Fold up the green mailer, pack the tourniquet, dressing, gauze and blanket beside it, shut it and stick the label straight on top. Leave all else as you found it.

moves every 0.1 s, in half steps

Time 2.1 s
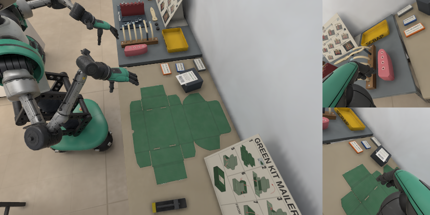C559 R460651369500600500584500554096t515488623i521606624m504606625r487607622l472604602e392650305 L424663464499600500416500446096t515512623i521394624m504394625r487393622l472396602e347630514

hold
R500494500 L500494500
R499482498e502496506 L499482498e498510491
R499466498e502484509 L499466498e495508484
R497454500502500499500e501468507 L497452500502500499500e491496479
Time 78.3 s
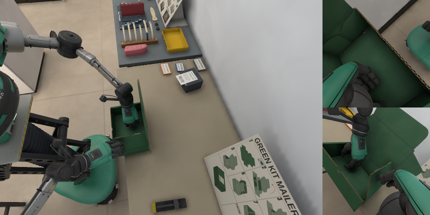C559 R449674296506599516577486562096t515488623i521606624m504607625r487607622l472604602e399613195 L462702350496593536484464592034t515478624i521428625m503428626r487428621l472426609e400624404

R519510521482464507500 Li502477501m501500500
R518510519484468505500
R513506513488480504500 Li502478502
hold
hold
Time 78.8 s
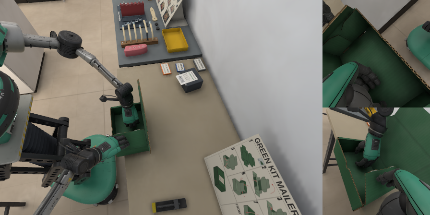C559 R452676300500600505562496578096t515488623i521606624m504607625r487607622l472604602e406617200 L462702350495593536484464592034t515478624i521429626m504428626r487428621l472426609e400624404

hold
R524504511498484501500t500503501i500493502m500496500r500496500l500498501 Li502477500
R546506522496468501500t500504501i500491501m500495500r500495500l500497502
R547508526493460501500t500504501m500495500r500496500
R531514526488462502500t500506501i500497500m500495500r500496500
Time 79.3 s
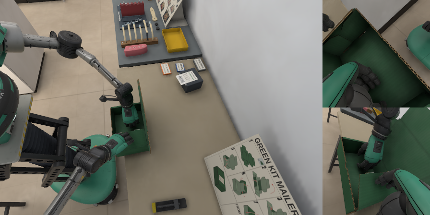C559 R458676302499600503551498586093t516492624i521597626m504603625r487603622l472602604e412618205 L462702350496593536484464592034t515478624i521429625m504428626r487428621l472426609e400624404

R520518522488462502500t499505500i500496500m500495500r500496500l500497502
R516520520488462502500t499504500i500496500m500495500r500496500l500496502 Li502476501
R517522515492462499500t500503500m500495500r500496500
R519526508494460499500t500504500i500496500m500495500r500496500l501498501
R522528502497460500500t500504500i500496500m500495500r500496500l501498501
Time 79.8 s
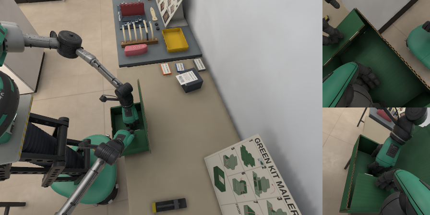C559 R463681306499600494515506599078t515499625i521590626m504594625r487596622l472597606e420622214 L462702350496593536484464592034t515478624i521429625m504428626r487428621l472426609e400624404

R523530500498460501500t500504500i500496500m500495500r500496500l500497501 Li501476500
R525534496500460500500t500504500i500496500m500495500r500496500l500496502
R525540493500462500500i500496500m500495500r500496500l500498501
R525550490502470499500t500503500i500496500m500495500r500495500l500495502
R525560490500480497500t500503500i500496500m499495501r500495500
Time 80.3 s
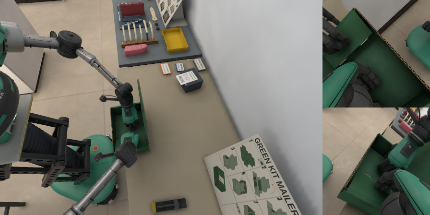C559 R468690306501600495482506598066t515505625i521584626m505587625r487589622l472593608e424625222 L462702350495593536484464592034t515478624i521429625m504428626r487428621l472426609e400624404

R522560490499490493500t500503500i500496500m499495501r500495500l500496501 Li502477501
R516548495497496490500t500504500i500501500m500501500r500495500l500495500
R510528500495500491500i500501500r500495500l500496500
R504512505t500504500r500495500l500495500 Li502477501
R502504506t500504500i501500500m500501500r500495500l500495500
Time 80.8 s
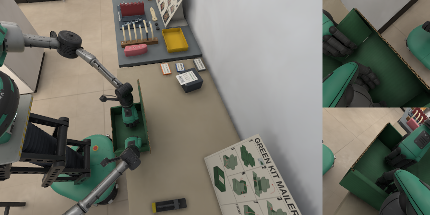C559 R472700305507600493478508597061t515510625i521585625m504586625r487581622l472584609e424628225 L462702350495593536484464592034t515478624i521429625m504428626r487428621l472426609e400624404

R501502507t500504500i501500500r500501500l500495500
R501502507t500504500i500500499r500501500l500495500
R501502507t500504500i499500500l500495500
R501502507t500504500l500495500 Li502478501
R501502507t500504500l500495500
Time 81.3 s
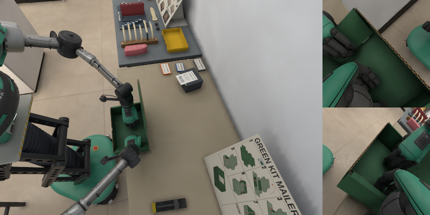C559 R471700306507599493478509597056t515515625i521586625m504586625r487582622l472576609e424628226 L462702350495593536484464592034t515478624i521429625m504428626r487428621l472426609e400624404

Rt500504500l500495500
Rt500504500l500495500
Rt500504500l500495500
Rt500504500l500495500 Li502479502
Rt500504500l501500500
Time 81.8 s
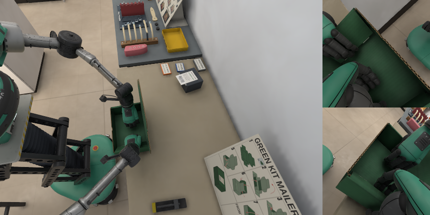C559 R471700307507599493478508597049t515522625i521585625m504586625r487582622l472569609e424628226 L462702350495593536484464592034t515478624i521429625m504428626r487428621l472426609e400624404

Rt500504500
Rt500504500 Li502478501
Rt500504500
Rt500506498i500496500m500498500r500499500l500512500
R502502499t500507498i500495500
Rt500508498i500494500m500497500l500508499 Li502477500
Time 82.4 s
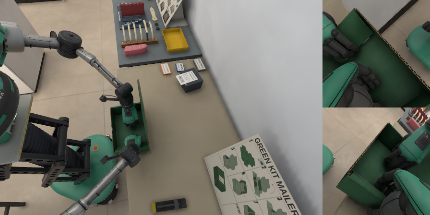C559 R471700307507599493478509597044t515526624i521585625m504585625r487581622l473577610e424628226 L462701350495593536484464592034t515478624i521430626m504428626r487428621l472426609e400624404

R502500499t501508498i500494500m500497500r500499500
R503500500t501509498i500494500r500498500
R502500499t501510497i500494499m500497499l500499500
R502500499t501511497i500493499r500498500
R502500499t501512497m500497499r500498500l500498500
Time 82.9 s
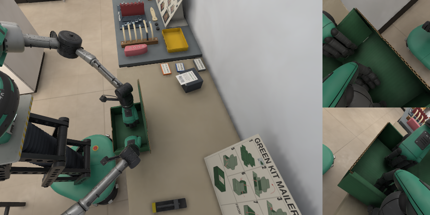C559 R471700306507599493478509597035t515531623i521580625m504581625r487579622l473581609e424628226 L462702350495593536484464592034t515478624i521429625m504428626r487428621l472426609e400624404

R503498500t501512497i500494500r500498499
R503498500t501513496i500493499m500497500r500497499l500498500 Li502476501
R503498500t502514496i500492499m500497500l500498500
Rt502515496i500492499m500497500r500498500l500498500 Li502476500
R501498502t502515495i500493499m500497500r500498500l500497500
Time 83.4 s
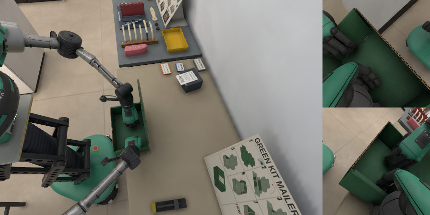C559 R472700305507599493478509597026t516535623i521575625m504577624r488575621l472578609e424628225 L462702350495593536484464592034t515478624i521429625m504428626r487428621l472426609e400624404

R501498502t502516495i500493499m500497500
Rt502517494i500491499m500497500r500498500l500498500 Li502476501
Rt502518493i500490498r500498500
Rt502520492i499489498m500496499r500498500l500498500
Rt502521492i499488498m500495499r500498500
Rt502522491r500498500 Lm499500499
Rt503523491i500487498r500497500
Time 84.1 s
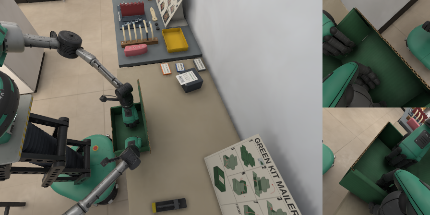C559 R472700305507599493478509597023t515536623i521574625m504574625r487573621l472574609e424628225 L462702350495593536484464592034t515478624i521429625m504429625r487428621l472426609e400624404

Rt503524490i500486497m500495499
Rt503526489m500494499r500497499l500499500 Li501477502m500500501
Ri500485496r500496499
Rt503527487m500494498 Li501478501
Rt503528487i499485496
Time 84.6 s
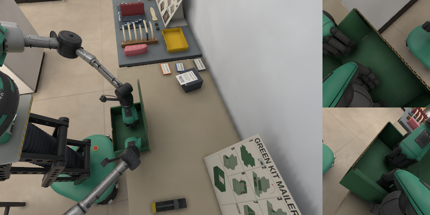C559 R472700304507599493478509597020t516537623i521572624m504573624r487571621l472573609e424628225 L462702350495593536484464592034t515478624i521430626m504429626r487428621l472426609e400624404

Rt504529486i499485496m500494498r501497500l500498500 Li502476501
Rr501497500 Li502476501
Rt504527487r500497500
Ri500488497r500496499l500501500
Rr500498500
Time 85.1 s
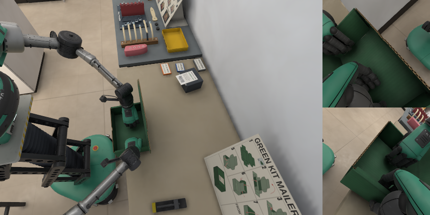C559 R472700304507599492478509597013t516540623i521568624m504569623r488568621l472572609e424628225 L462702350495593536484464592033t515478624i521430625m504429626r487428621l472426609e400624404

Rt503526487r500501500 Li502475500
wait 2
Rr500498500l500499500 Li502475501
hold
Rr500499500 Li502474501
R499498508504500502500r500502500l500501500
R499498506510500502500t503525488
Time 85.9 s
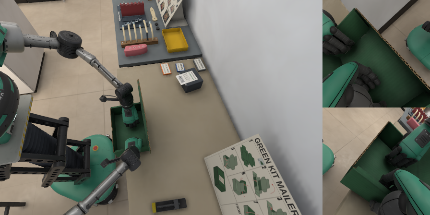C559 R472700304507599493478508597013t515541622i521568624m504569623r488569621l472571609e424628225 L462702350495593536484464592034t515478624i521429625m504429626r487428621l472426609e400624404

R501500502514500502500t504527487i500488497m500496499r500496499l501498500
R503500500517498502500r500497499e493500488
R502500499518498503500t503525488i499487497m500495499r500497500
R502500499518500503500r500498500l500499500
R502500499515500503500i499488497r500497500l500499500 Li501473500
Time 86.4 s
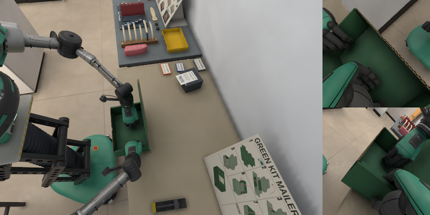C559 R472701302505600508478494597005t515546621i520565624m504566623r488566621l473569609e421629222 L462702350495593536484464592034t515478624i521429625m504429626r487428621l472426609e400624404

R502500499515500503500i500488496m500496499
R503500497514500502500t504521490r500497499l500499500
Rr500496499l500499500
Ri500487496m501495499
R503500500501500502500l500498500
